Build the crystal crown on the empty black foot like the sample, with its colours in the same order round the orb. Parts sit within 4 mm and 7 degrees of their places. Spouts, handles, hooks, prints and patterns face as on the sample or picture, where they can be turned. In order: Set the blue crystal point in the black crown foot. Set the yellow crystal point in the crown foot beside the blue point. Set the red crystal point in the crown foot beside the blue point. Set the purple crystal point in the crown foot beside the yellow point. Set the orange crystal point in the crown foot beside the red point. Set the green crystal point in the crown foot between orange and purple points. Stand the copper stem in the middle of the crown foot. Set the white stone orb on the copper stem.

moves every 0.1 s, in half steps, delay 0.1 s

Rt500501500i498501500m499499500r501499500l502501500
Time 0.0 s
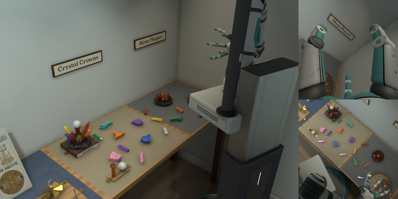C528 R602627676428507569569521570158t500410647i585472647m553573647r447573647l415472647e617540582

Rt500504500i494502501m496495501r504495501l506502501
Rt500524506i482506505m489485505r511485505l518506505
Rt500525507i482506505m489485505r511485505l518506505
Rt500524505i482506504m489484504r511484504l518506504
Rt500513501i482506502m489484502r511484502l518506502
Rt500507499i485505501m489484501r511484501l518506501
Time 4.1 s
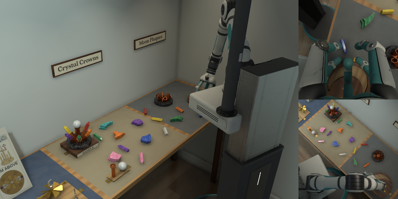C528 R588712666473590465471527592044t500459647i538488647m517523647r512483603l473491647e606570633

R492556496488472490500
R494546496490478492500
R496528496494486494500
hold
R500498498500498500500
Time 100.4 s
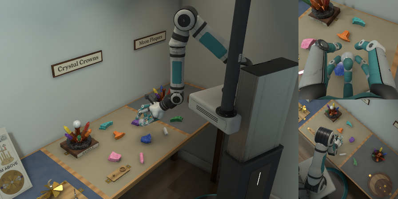C528 R493713601428567517567561541042t500459647i538488647m517521651r512483603l473490651e545568590

R535482599500524502500
R537484599502524502500
R537486601502524504500
R535486601502522504500
R535486601504522504500
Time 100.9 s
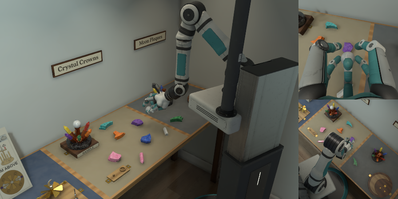C528 R502709627432566531573563527042t500459647i538488647m517521651r512483603l473490651e553566602

R535486601504522504500
R537486599504520504500
R537486601506518506500
R537488601506518506500
R535490601506518504500
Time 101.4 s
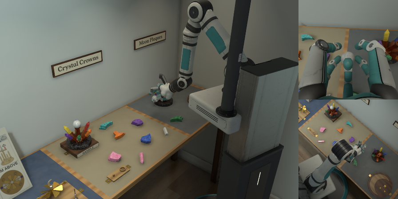C528 R512706659437561547574566514042t500459647i538488647m517521651r512483603l473490651e565567616

R535490601508516504500
R537492599508514504500
R537492601508514504500
R537496601508514506500
R535498597508512506500
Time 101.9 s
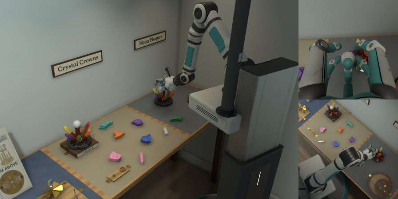C528 R522704688442555560573568508042t500459647i538488647m517521651r512483603l473490651e574572627

R527500573506508502500
R516502545504504500500
R509502518
R504498504502502500500
hold
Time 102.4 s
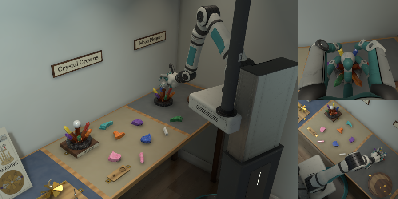C528 R527705703444552565572569507042t500459647i538488647m517521651r512483603l473490651e577576631

hold
hold
hold
R502498496
hold
hold
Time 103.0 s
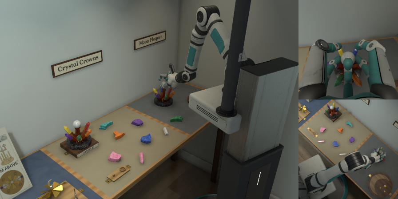C528 R527705702444552565572569507042t500459647i538488647m517521651r512483603l473490651e576576631

R502498498
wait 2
R504506498
R504514498
R504514498
R502510500
R502508500
